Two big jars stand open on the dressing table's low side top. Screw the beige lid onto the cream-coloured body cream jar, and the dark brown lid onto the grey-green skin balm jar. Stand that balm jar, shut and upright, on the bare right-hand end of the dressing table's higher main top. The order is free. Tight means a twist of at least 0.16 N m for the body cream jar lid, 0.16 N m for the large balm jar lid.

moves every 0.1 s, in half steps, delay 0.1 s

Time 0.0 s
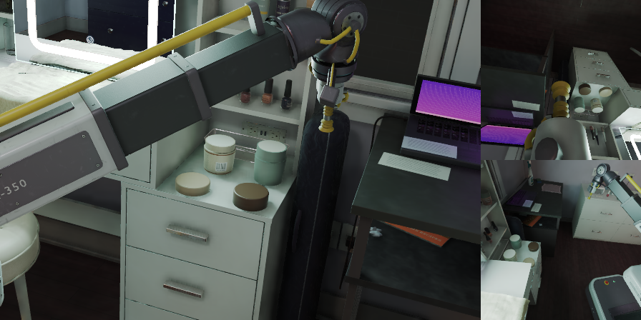C525 R540598495507599512400507495040e516560480

hold
R496504507501496496500
R490510519503488487500
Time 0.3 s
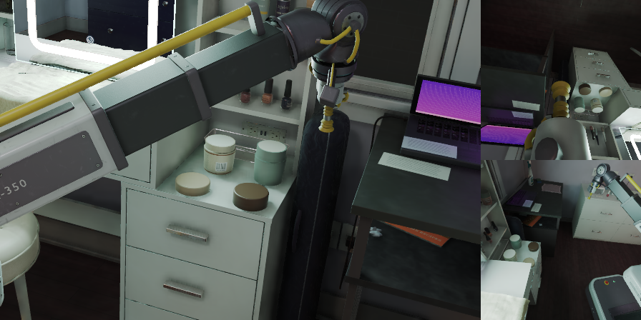C525 R540598495507599512400508495040e516560480

R483518539504476474500
R473528558506460459500
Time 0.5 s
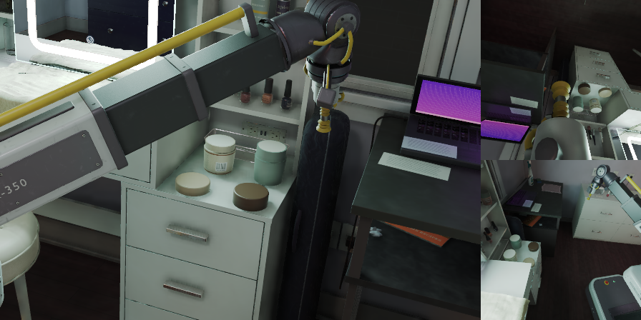C525 R539600498512598514401513490040e514561481

R465540581503444448500
R455548598499428440500
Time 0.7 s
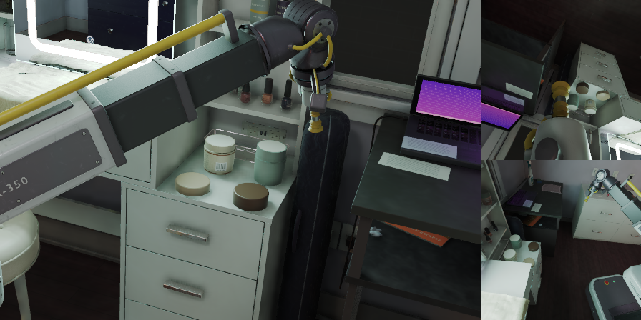C525 R535604507528594520411533470040e501568486

R451552609492414442500
R450554612481404449500
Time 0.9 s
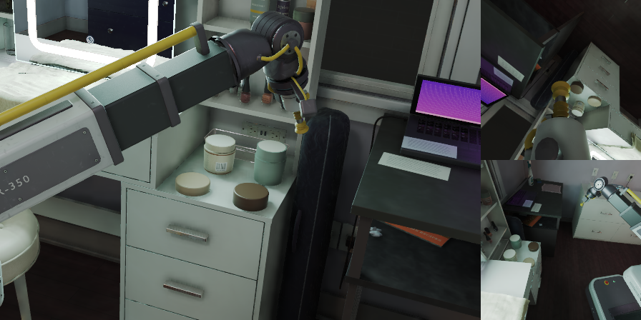C525 R530610518540587528432548445040e491575491

R450554614470400456500
R449556616464398462500
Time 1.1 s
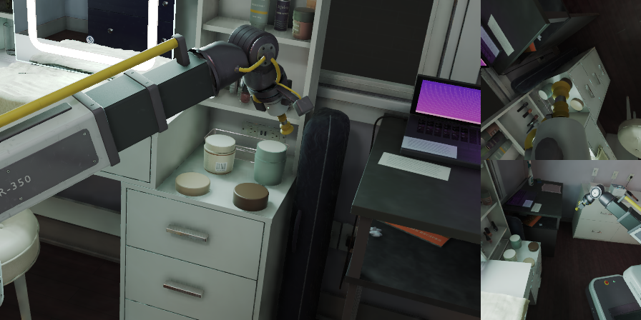C525 R527614526543584532454551427040e488578494

R449556616462400462500
R451556616462400462500
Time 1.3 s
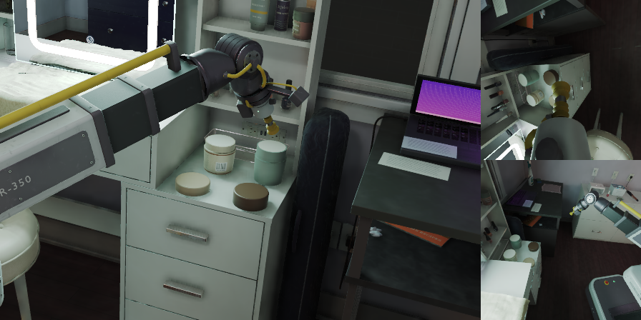C525 R520621541542583537498541409040e482586507

R450556614464400462500
R451556616464400462500
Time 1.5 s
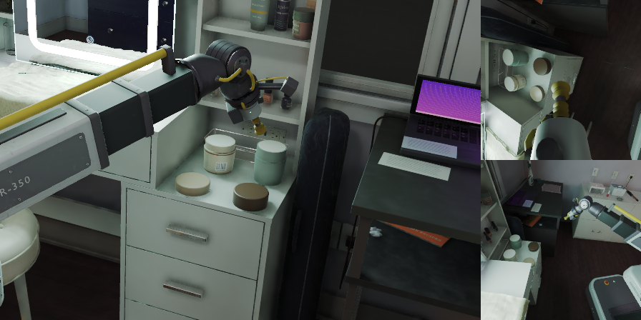C525 R516625550540583539526531408040e480589511

R448554614462402462500
R448554614458402465500
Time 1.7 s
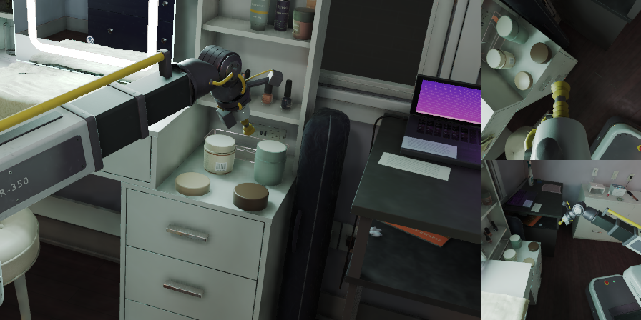C525 R511631562537583542559514420040e478594520

R450554614455400470500
R451556616453398477500
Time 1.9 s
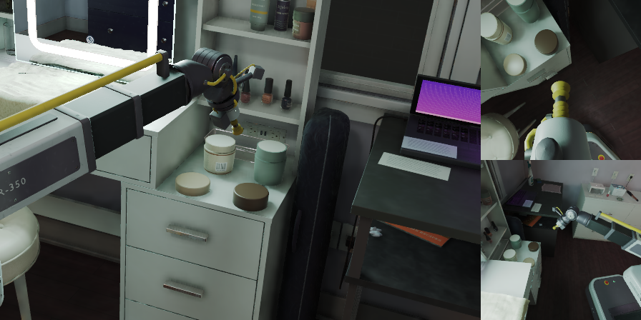C525 R505638576531586540587491451040e475599537

R449558616450396482500
R448556614451396486500
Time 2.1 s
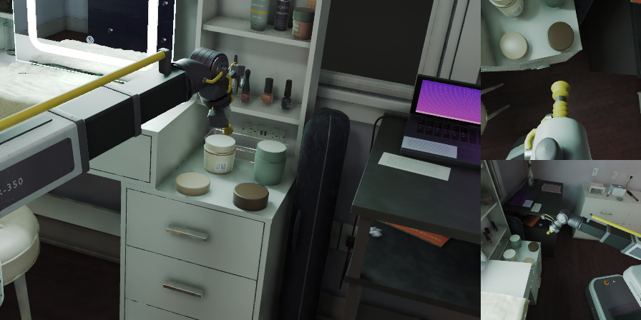C525 R500644588524591535597479487040e475602550

R450558612452398491500
R451564609454402499500
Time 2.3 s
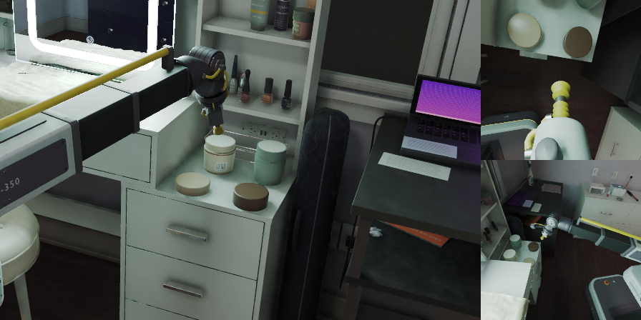C525 R495649599516595526594477525040e474605565

R456574604460412504500
R460586595465424507500
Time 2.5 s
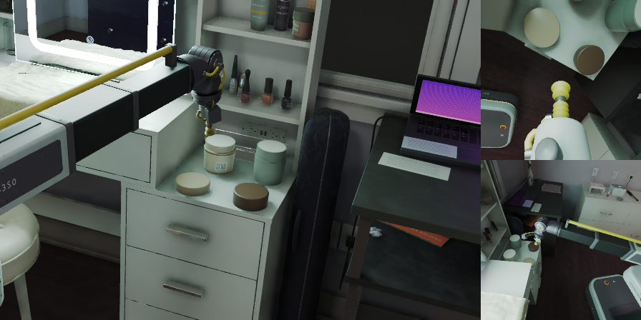C525 R490657610508598516581484556040e474610580

R467588574471442507500
R476586553479460507500
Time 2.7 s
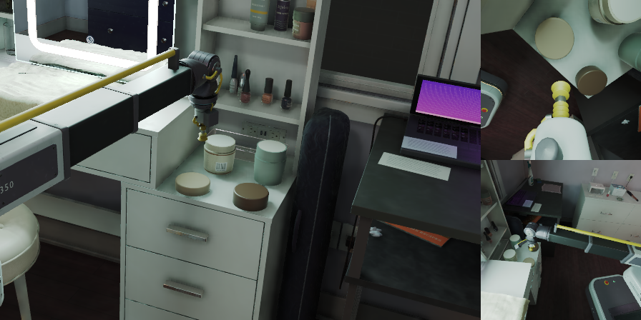C525 R487664616504600508570491571040e474614587

R486572528487476505500
R495554512
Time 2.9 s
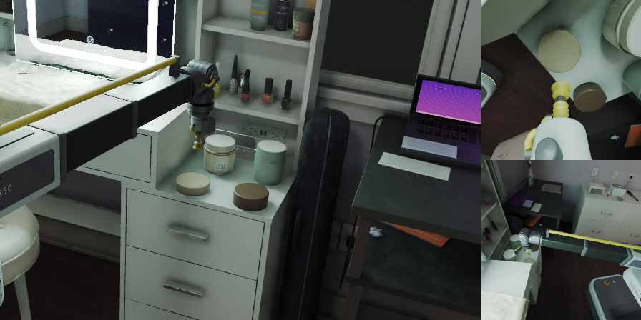C525 R485674622501600501560499580040e474624599

R497530503499496502500
R500512500
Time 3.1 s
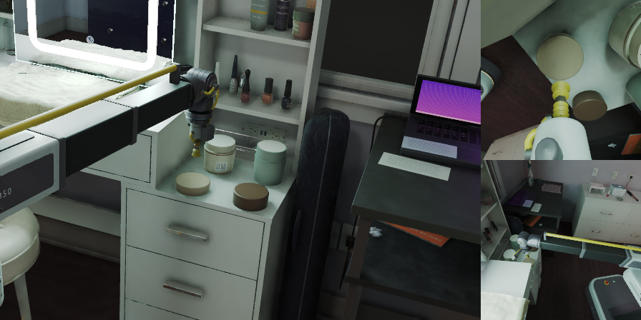C525 R485677622500600500559500581040e474627599

hold
hold
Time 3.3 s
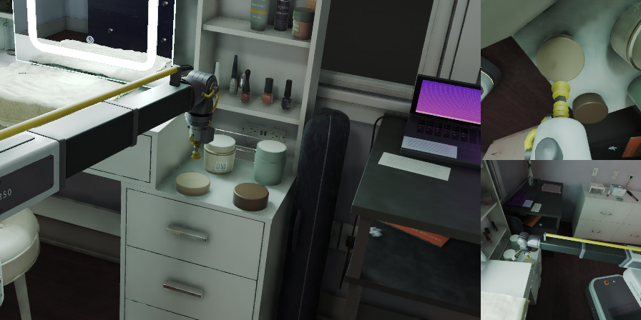C525 R485678622500600500558500581040e474628599

R500500500500502500460
R499512502
R497530503
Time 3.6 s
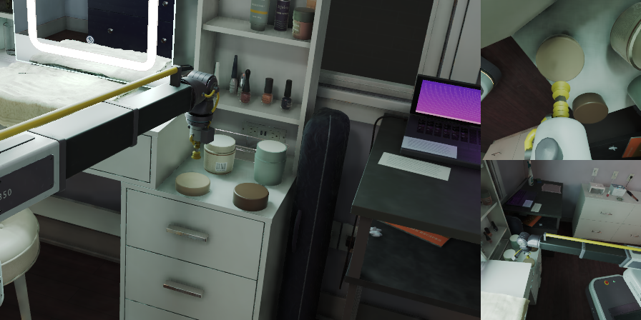C525 R485678622500600500559500581040e474629600

R497552503
R497564503
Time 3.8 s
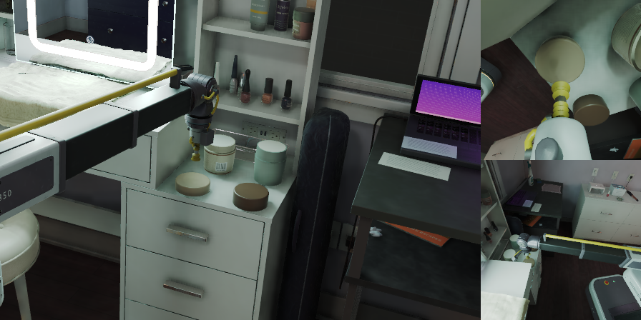C525 R485680622500600500559500581000e474630600

R497562503
R498550500
